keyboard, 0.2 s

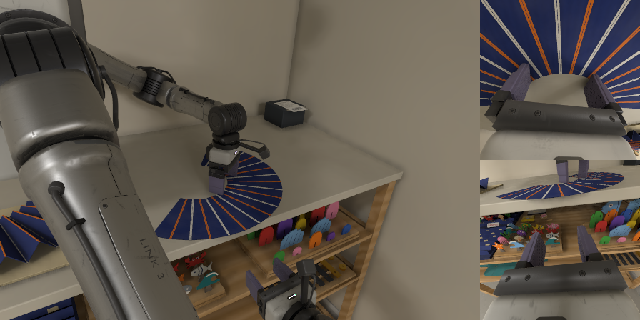R 86 513 499, -50 0 87, 86 -9 50, 56. L -11 461 778, 0 100 0, -31 0 -95, 94. Base. Camera 1315, 3 46 89, 100 -7 0

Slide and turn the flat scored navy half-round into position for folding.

L> d12 w6 q8
